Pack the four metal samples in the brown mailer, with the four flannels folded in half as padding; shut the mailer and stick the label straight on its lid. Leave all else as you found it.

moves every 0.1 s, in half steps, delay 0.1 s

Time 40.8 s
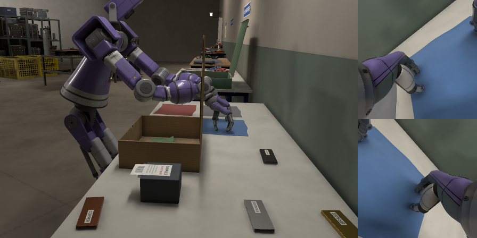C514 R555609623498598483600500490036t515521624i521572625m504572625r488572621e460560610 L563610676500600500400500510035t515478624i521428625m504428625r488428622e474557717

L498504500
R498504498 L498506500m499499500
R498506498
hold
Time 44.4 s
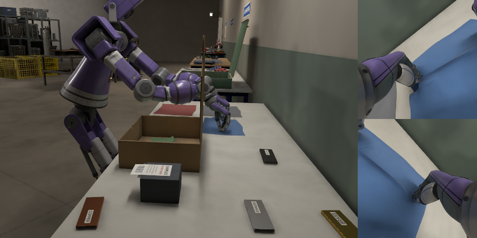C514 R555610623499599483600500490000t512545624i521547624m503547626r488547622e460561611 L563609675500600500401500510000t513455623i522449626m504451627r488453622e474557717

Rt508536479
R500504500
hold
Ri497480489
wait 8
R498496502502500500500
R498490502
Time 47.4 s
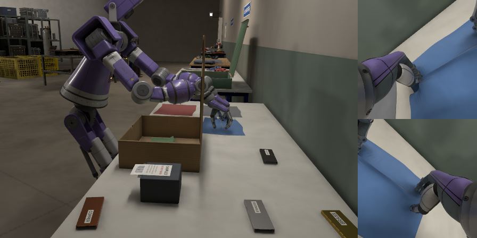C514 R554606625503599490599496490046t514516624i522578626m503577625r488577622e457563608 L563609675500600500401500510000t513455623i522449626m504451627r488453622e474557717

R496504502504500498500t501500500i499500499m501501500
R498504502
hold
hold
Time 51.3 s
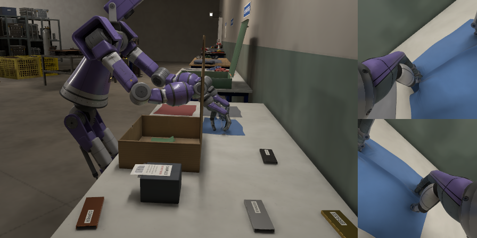C514 R553609625504600491599495490033t515521625i521570625m504568625r487569622e456564609 L563609675500600500401500510000t513455623i522449626m504451627r488453622e474557717

Rt500505500i500496500m500495500r500495500
Rt500505500i500496500m500495500r500495500
R500508498t500506500i500496500m500495500r500495500
Rt501506500i500496500m500495500r500494500
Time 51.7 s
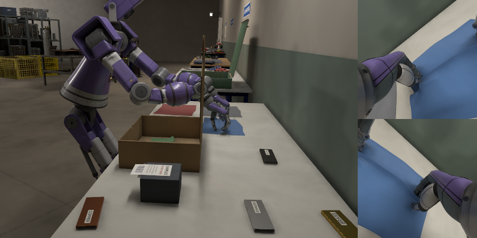C514 R553609625504600491599495490024t514525625i521565625m504563625r487563622e456564609 L563609676500600500401500510000t513455623i522449626m504451627r488453622e474557717

Rt501506500i500496500m500495500r500494500
Rt501506500i500496500m500495500r500494500
R500506500t501506500i500496500m500495500r500494500
Rt501506500i500496500m500495500r500494500
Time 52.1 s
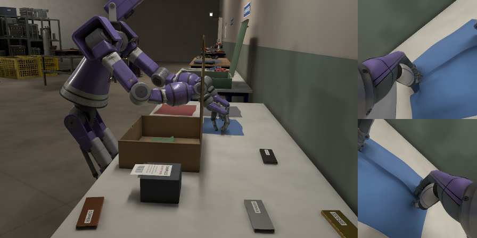C514 R553609625504600491599495490011t514532625i521560625m504556625r487555622e456564609 L563609676500600500401500510000t513455623i522449626m504451627r488453622e474557717

Rt501506500i500496500m500495500r500494500
Rt501506500i500496500m500495500r500494500
R500508498t501506500i500495500m500495500
Rt501507500i500495500m500494500
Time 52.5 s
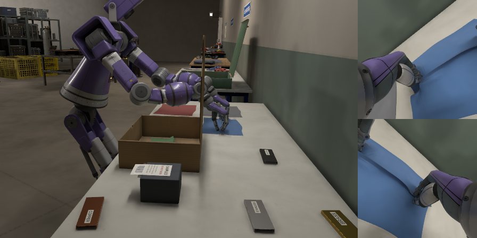C514 R553609625504600491599495490002t514537625i521556626m504552626r487548622e456564609 L563609676500600500401500510000t513455623i522449626m504451627r488453622e474557717

R500508498t501505499i500494499m500495499
Rt500504499i500492499m500497499
Ri500492498
R498508500t501514496i499494498m500495498
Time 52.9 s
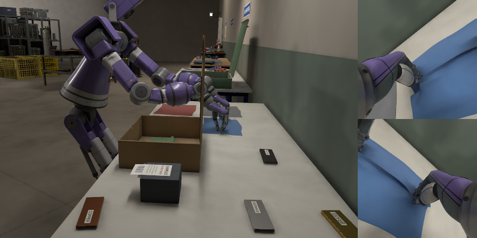C514 R554609625505600491599494490001t515536626i521554626m504550627r487547622e456564609 L563609676500600500401500510000t513455623i522449626m504451627r488453622e474557717

Rt503529489i498487494m501490495
Rt505542479i497480489m501486492
R498508498t506544476i498477488m502485491
hold
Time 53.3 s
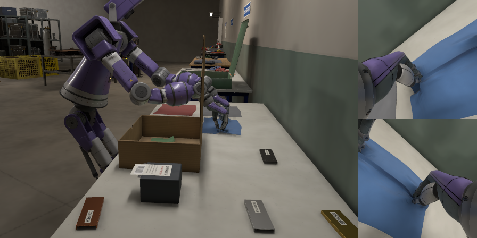C514 R554609626505600491599494490000t516540625i521553626m504549627r487547622e456564609 L563609676500600500401500510000t513455623i522449626m504451627r488453622e474557717

hold
hold
Rm501493496
Rt506532481
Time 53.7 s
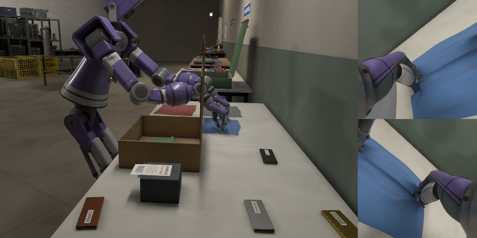C514 R553610625505600491599495490000t515548623i522554626m504543623r487547622e455564609 L563609675500600500401500510000t513455623i522449626m504451627r488453622e474557717

Rt505526483
hold
hold
hold
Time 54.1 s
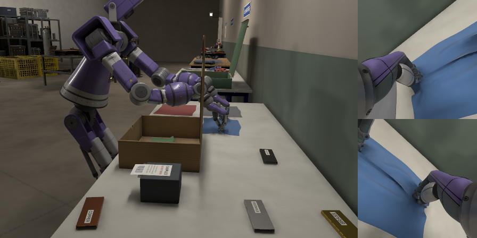C514 R553610625505600491599495490000t514554620i522551625m505539620r487547622e455564608 L563609675500600500401500510000t513455623i522449626m504451627r488453622e474557717

R500490502498500500500 L498492504
R500474502 L496476504500500498500
R502456504t506525484e509488481 L496458506
R500448506e512482475 L494448506500500496500
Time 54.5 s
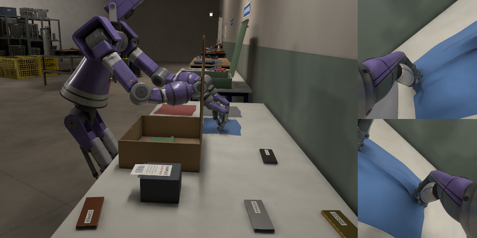C514 R553607626505599491599494490000t514554620i522551625m505539620r487547622e456564608 L562607676501600500401501510000t513455623i522449626m504451627r488453622e474558718

R497444508500500498500 L492442507500500496500
R493444509500498498500 L489446507500500496500
R487444509500498496500t502503499i498492497m499508503r500504500e496502500 L485446509500500494500e496502530
R481448510500500494500 L477448510499500492500e493502537
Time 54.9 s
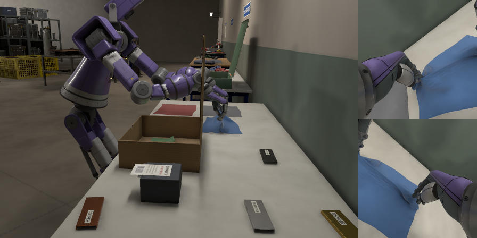C514 R552593627507599490599493491000t514554620i522551625m505539620r487547622e457562605 L560593678505600500401505510000t513455623i522449626m504451627r488453622e473558725

R475452510500500494500t503506498i498490496m499507503 L471450512499500492500
R473454510500500494500t503508496i498487495 L467456511497500492500
R469456510499500492500t502503498i499490497 L465456511497500492500
R467458511499498492500t501496500i499494498m498508505 L463456511499500490500
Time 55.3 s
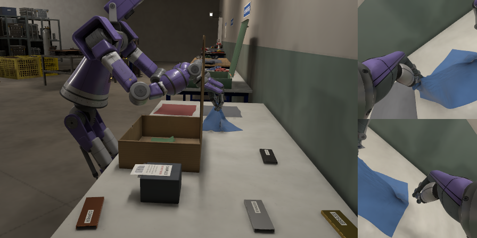C514 R548584629511599490599488491000t514554621i522553626m505540620r487551622e455563603 L555583680511599499401511510000t513455623i522449626m504451627r488453622e471560730

R465456511499498492500t500491502i499498500m498509506 L463456513499500490500
R465458511501500492500t499491502i499499500 L463458511499500492500
R465458511501500490500t499492501i500498499 L463458509499500490500
R467458509501500490500m497510506 L463458509499500490500t508467481
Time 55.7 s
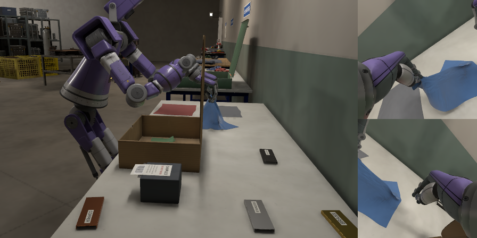C514 R540573632519598491598480492000t514552620i523555627m505539620r487551622e450566601 L546572682520598498403520510000t512454622i522450626m503450627r488453622e466563737

R465458509501500492500 L461460509499500492500t506472483
R465456509501500492500t498494501i500499500 L460458507499500492500i497518490
R464458507501500492500t498494501 L462458507499500492500
R462460503501500490500t497493501i500501500m496511507 L462458505499500490500t502504502i500498501m501502498r500498500e497496516
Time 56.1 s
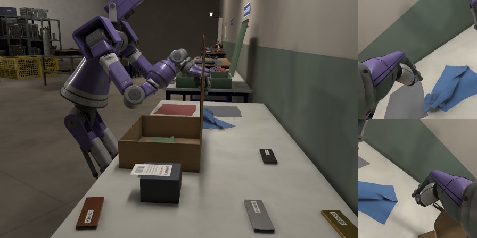C514 R533564634526596492596473492000t515550619i524552626m505538619r487551622e449567600 L538564684526596497404527510000t513450621i521456623m503451627r488453622e464563740

R462458503503498490500 L460458505499500490500t502508503i500494502m501499499r500496500
R462458503503498492500i501500500 L460458505499500492500
R464462503503500492500i501501500 L464464503499500492500t503502501i499499500m501502498
R468466504503500492500t496493501m495512508 L468466502499500492500t503497498i500502499m500504497
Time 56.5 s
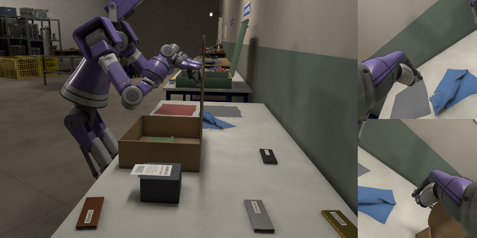C514 R525555635533594494594466492000t515549618i524552626m505537619r487551622e447568599 L530554685534594496406534509000t512452622i521453625m504448627r488450622e463563743

R476474504502500494500 L474474502500500494500t502499499i501500500m500503498
R484482501502500496500i501502501e504496494 L482482501t502501500i501498501m500502499
R492490501 L492492501t501504501i502496502
Lm500501500
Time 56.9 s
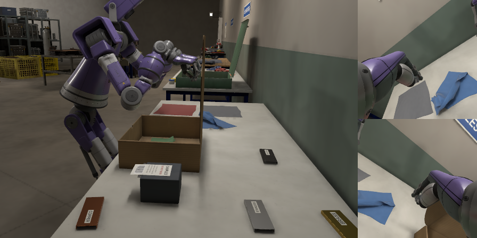C514 R519548635539592496592461491000t516549618i525553626m505537619r487551622e447568598 L524548686538592496408538509000t512452621i522454624m503448626r488449622e463563743

hold
Ri499499500 L500500500
R502502500t498499500 L500502500t500504500i502496501
R510512503500498504500t499494502i499503501m498507502r500505500 L502512502500496502500t499510502i503491503m499494501r499494500
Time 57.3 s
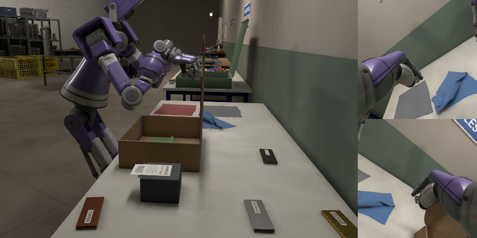C514 R519548635539592496592461491000t512544619i526554627m502549627r487551622e447567598 L524548686538592496408538509000t512452621i523454624m503448626r488449622e463563743

R521524506499494508500t500481503i499514501m498517501r499515500 L506524504500492506500t499522502i503480504m499485501r500489500
R533536507499490512500t501474503i499521501m498524502r498522500 L510536503501488512500t499529502i504473504m498475502r500477501
R543546509501486516500i498518499m498517500r500516500 L512546505499484516500t501522501i500477501m501485499r500483500
R545548509501486516500t501489501i499514499m498510500r501507499 L513550507499484516500i499489498m501490498r500488499
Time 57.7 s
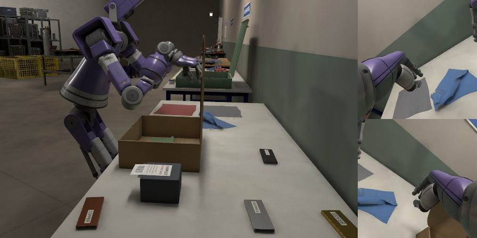C514 R523553637533594497594467495020t512528622i524564629m500563628r486564622e447567598 L525553687534594498406534504019t511470623i525440628m502434628r488438622e462564741

R545550511499486514500t501496501i498506498m499506499r502505499 L513550507499484516500t502504500i498492498
R545550511499486514500 L511550507499484516500t501500500i498496498m501498499r500498500
R543550511501488516500t501500501m499503500r501503500 L511550507499484514500t501499501i498497499r500499500
R543552509501488516500t501501501m499500500 L513552507499484514500t501499501e497504490
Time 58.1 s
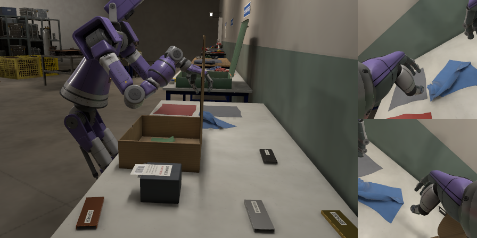C514 R533564639522598499597478505044t513517623i522576626m499575628r487575621e450566600 L528564688521598501403521492042t513482623i524425627m503425626r488426621e461566738

R541552509499488514500 L513552507499484514500
R541554507499488512500 L513554507499486512500i499501500
R539554505499488510500t501501500 L510554505499486512500t501500500m500501500
R536556501499490508500 L508556505499486510500
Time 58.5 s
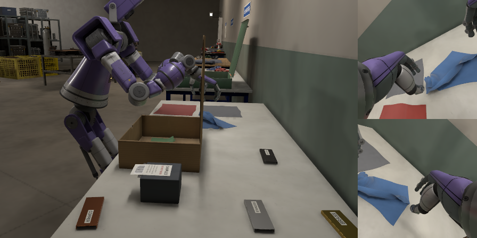C514 R542577641509600500598491515043t514518624i521576626m499575628r487575622e456562603 L530577690510599502403510479041t514481624i522425626m504425626r487426621e459568735

R534558499499490508500i500499499 L508558505499488508500
R528554500499492508500 L508552505499490508500
R526548500498494506500 L506548506496490506500
R520536500500494504500e512488503 L504538504498492504500
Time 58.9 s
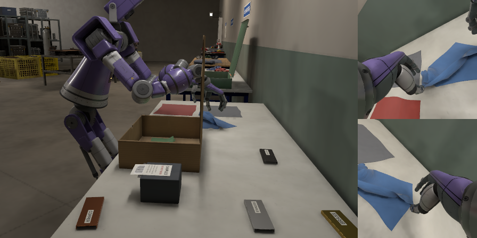C514 R549589641502600500598498522042t515518624i521575625m499575628r487575622e459560606 L532589691502600501405503470040t514481624i521426626m504426626r487426621e457570733

R514526499500496502500e510488495 L502526504498494504500
R508514497 L502512500
R502506500500500500500 L502506500500500500500
hold
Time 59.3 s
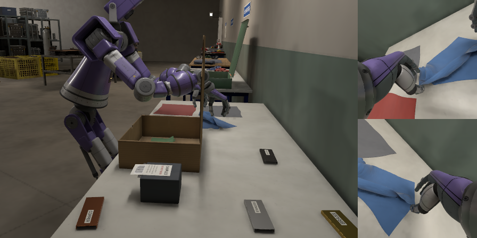C514 R552594640500600500597500524042t515518624i521575625m499575628r487575622e461559605 L532594691500600500406500467040t514481624i521426626m504426626r487426621e456571732

hold
R500508500 L498506500
R500518500 L498514500
R498528502 L498522500
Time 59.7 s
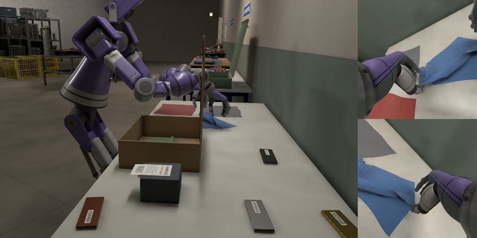C514 R552595641500600500597500524042t515518624i521575625m499575628r487575622e460559606 L532595691500600500406500467040t514481624i521426626m504426626r487426621e456571732

R498532502 L498526500
R500534502 L496530498
R500534500 L496530498e492504507
R498534500 L496530498
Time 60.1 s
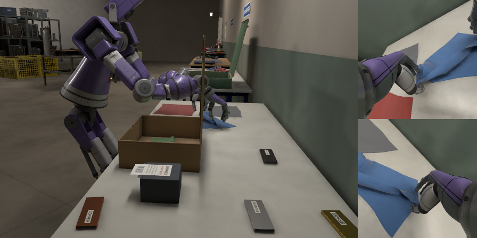C514 R552601641500600500597500524042t515518624i521575625m499575628r487575622e459560607 L532600691500600500406500467040t514481624i521426626m504426626r487426621e454572732

R498534502 L498528500
R500526502 L498522500
R500516500m500500499 L498514500
R500508500m501500498 L498508500
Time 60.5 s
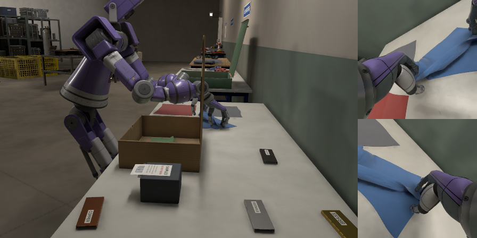C514 R551609641500600500597500524042t515518624i521575625m499575628r487575622e458562608 L531606691500600500406500467040t514481624i521426626m504426626r487426621e452573733

hold
Rm501500499
hold
Rt500502500i500498500m503495500r501497500 Lt501498501i500505500m500503500r500503500
Rt500504501i500496501m503493500r501495500 Lt501496501i500507500m500506500r500505500
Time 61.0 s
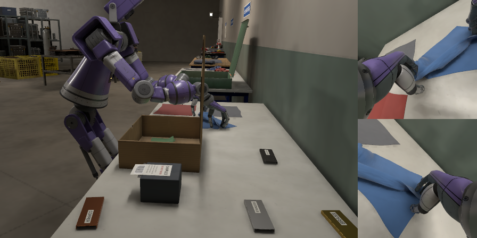C514 R551609641500600500597500524041t515518624i521575625m501575626r487576622e458562608 L531607691500600500406500467040t514481624i521426626m504426626r487426621e452573733

Ri500496500 Li500507500
Rt500504500i500495500m501493499r500495500 Lt500495500i500508500m500506500r500505500
Rt500505500i500493500m501493500r500495500 Lt500494500i500508500m500506500r500505500
Rt500505500i500495500m501494500r500495500 Lt500494500i500508500m500506500r500505500
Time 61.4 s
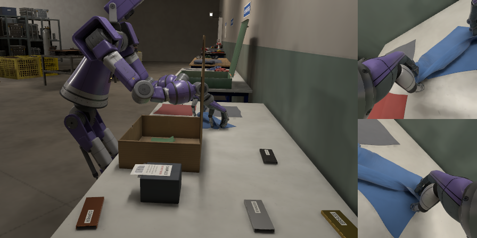C514 R551609641500600500597500524030t515523625i521569625m503566626r488570622e458562608 L531607691500600500406500467027t515476625i521435626m504433626r487432621e452573733

Rt500505500i500494500m500494500r500495500 Lt500495500i500508500m500506500r500505500
Rt500505500i500494500m500494500r500495500 Lt500494499i500508499m500506499r500505500
Rt500505500i500494500m500494500r500495500 Lt500495500i499508499m500506500r500505500
Rt500505500i500494500m500494500r500495500 Lt500495500i499508499m500505500r500505500
